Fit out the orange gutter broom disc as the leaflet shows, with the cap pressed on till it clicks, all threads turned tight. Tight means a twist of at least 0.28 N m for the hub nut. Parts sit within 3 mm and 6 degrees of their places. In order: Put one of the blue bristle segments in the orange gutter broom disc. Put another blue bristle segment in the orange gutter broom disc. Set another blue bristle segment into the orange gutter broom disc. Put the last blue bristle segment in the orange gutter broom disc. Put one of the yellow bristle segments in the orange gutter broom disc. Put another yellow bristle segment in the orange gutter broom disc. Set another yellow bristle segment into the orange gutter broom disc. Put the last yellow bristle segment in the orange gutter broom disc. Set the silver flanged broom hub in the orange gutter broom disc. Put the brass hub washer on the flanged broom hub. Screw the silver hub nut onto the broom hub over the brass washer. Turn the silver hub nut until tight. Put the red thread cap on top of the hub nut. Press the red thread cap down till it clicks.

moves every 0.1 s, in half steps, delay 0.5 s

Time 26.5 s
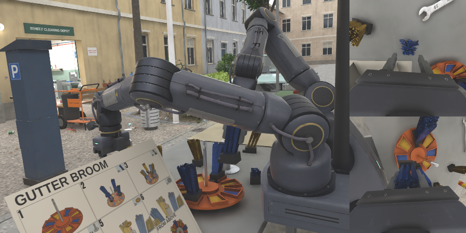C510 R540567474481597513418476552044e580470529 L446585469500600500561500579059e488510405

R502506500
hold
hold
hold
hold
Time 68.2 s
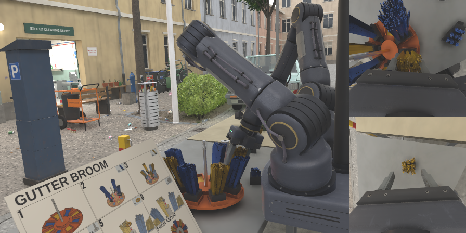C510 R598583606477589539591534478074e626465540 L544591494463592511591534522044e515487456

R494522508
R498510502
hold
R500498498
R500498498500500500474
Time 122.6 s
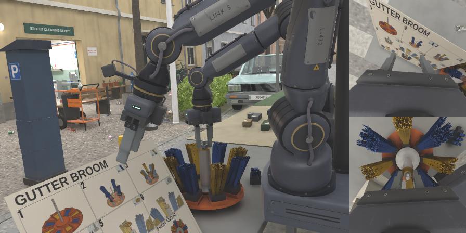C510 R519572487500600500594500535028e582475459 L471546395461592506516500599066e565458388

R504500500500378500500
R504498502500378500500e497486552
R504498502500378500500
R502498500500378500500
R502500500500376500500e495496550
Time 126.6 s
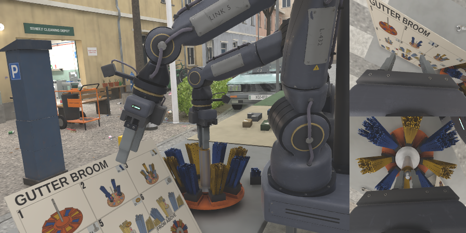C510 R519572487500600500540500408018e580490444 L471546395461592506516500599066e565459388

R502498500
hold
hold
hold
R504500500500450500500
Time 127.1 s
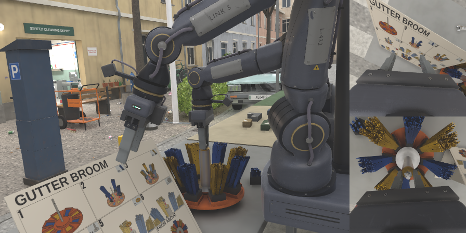C510 R519572487500600500465500406028e578498439 L471546395461592506516500599066e565458388

R504500500500402500500e505468518
R502498502498378500500
R502498502500376500500e504460528
R502498502500378500500
R504498500500376500500
R502498500500378500500e506460538
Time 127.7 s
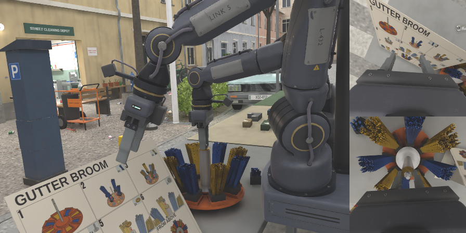C510 R519572487500600501475501403028e579497439 L471546395461592506516500599066e565459388

R502500500500378500500
R502500500500378500500e504464540
R502498502500376500500
R504498502500376500500
R504498500500378500500e503466550
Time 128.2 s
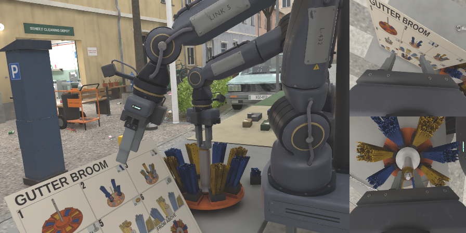C510 R519572487500600500567500426028e580485447 L471546395461592506516500599066e565458388

R504498500500378500500
R502498500500380500500e499474550
R502498502500380500500
R502498500500378500500
R502498500500376500500e497482554
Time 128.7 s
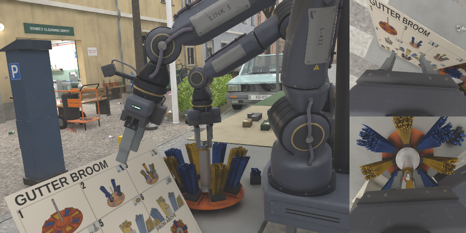C510 R519572487500600500597500525028e581475459 L471546395461592506516500599066e565458388

R502498500500380500500
R504500500500376500500
R504498500500378500500e495488550
R502498502500378500500
R502498500500378500500
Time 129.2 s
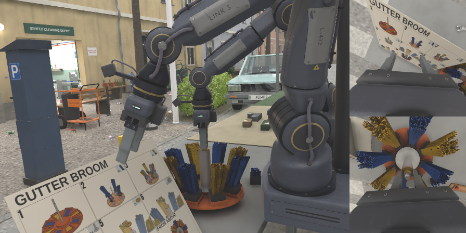C510 R519572487500600500522500598028e582468473 L471546395461592506516500599066e565458388

R504500500500378500500
R504500502500388500484e495500542
R502498502500426500500
R502498500
hold
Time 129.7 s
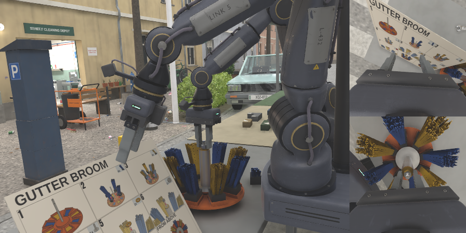C510 R519572487500600500417500556028e581465486 L471546395461592506516500599066e565458388

hold
hold
R502498500500508500492
R502500500500548500500
R502500500500592502500
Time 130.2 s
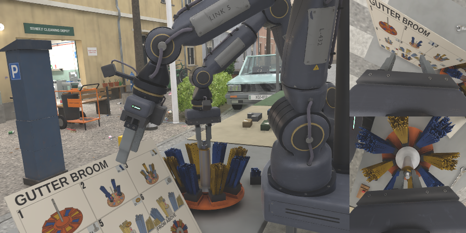C510 R519572487500600500401500483020e580464495 L471546395461592506516500599066e565459388

R502500500500616502500e507502448
R502500500500622500500
R502500500500624500500
R500500500500622500500e503512444
R500500500500624500500
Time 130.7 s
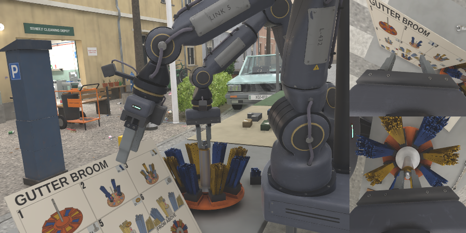C510 R519572487500600500400500505018e580464494 L471546395461592506516500599066e565458388

R500500500502622500500
R500500502502622502500e502520442
R500500502502624502500
R500500502502622502500e500526440
R500500504500626502500
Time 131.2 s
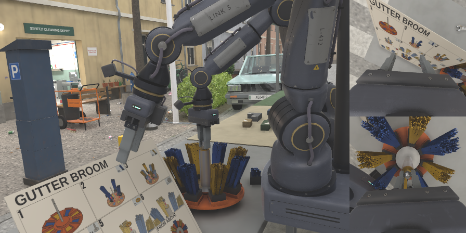C510 R519572487501600500458500591018e581466481 L471546395461592506516500599066e565458388

R500500504500626500500e498536440
R500500504502626500500
R500500504502622500500
R502500504502622500500e495540450
R502500506502624500500
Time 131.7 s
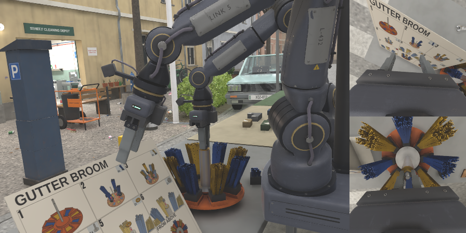C510 R519572487500600500560500580018e582471467 L471546395461592506516500599066e565458388

R502500506502624500500
R504500506502626500500e493548455
R504500504502622500500
R504500504502624500500
R504500504502622500500e492548465
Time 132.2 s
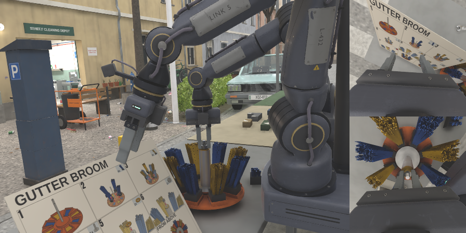C510 R519572487500600499600500494018e581480454 L471546395461592506516500599066e565459388

R506500504502622500500
R506500502500616500510e492546471
R506500502500574498500
R506500502500532498500
hold
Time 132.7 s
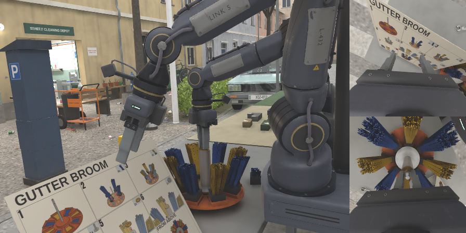C510 R518572487500600500531500405018e580490444 L471546395461592506516500599066e565458388

hold
R502498500
hold
hold
hold
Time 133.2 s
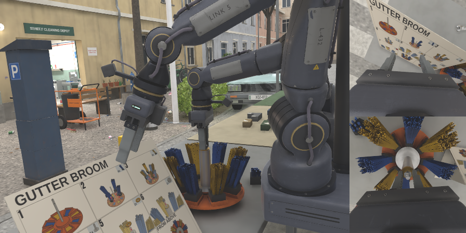C510 R519572487500600500465500406028e578498438 L471546395461592506516500599066e565458388

R502500502500452502500
R502500502500406502500e507470516
R504498500500382500500
R504498500500382500500
R502498500500382500500e506460528
R502498502500382500500
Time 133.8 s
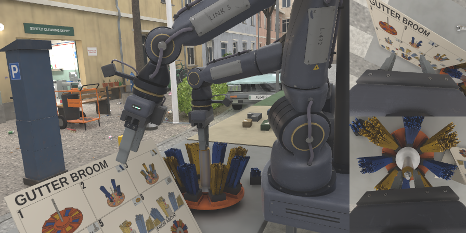C510 R519572487500600500465500406028e578498438 L471546395461592506516500599066e565458388

R502498500500384500500
R502498500500384500500e506462536
R504500500500382500500
R502500500500384500500e504466540
R502498500500384500500
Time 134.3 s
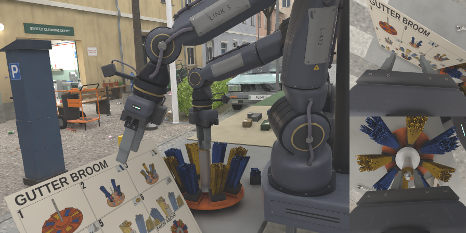C510 R519572487500600500556500417028e580489445 L471546395461592506516500599066e565458388

R502498502500384500500e503468544
R504498502500384500500
R504498500500382500500
R502498500500382500500e501472550
R502498500500382500500
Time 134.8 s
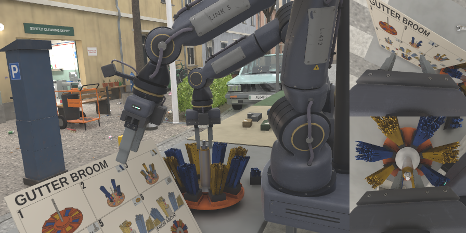C510 R519572487500600500600500507028e581479455 L471546395461592506516500599066e565458388

R502500502500382500500
R504498500500382500500e497482552
R504498500500384500500
R504498500500392500481
R502498502500428500500
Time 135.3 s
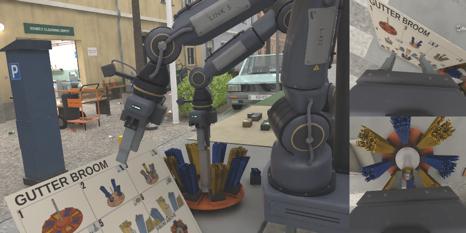C510 R519572487500600501545500589028e582471467 L471546395461592506516500599066e565458388

R502500502500472500500
hold
R504498500500500500500
R502498502
R502498502500508500500
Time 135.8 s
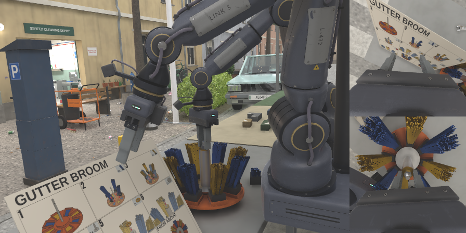C510 R519572487500600500446500584028e581466481 L471546395461592506516500599066e565458388

R502498502500544500500e502506474
R502498502500584500500
R502498502500608500500
R502498502500614500500e501518446
R502498502500612500500
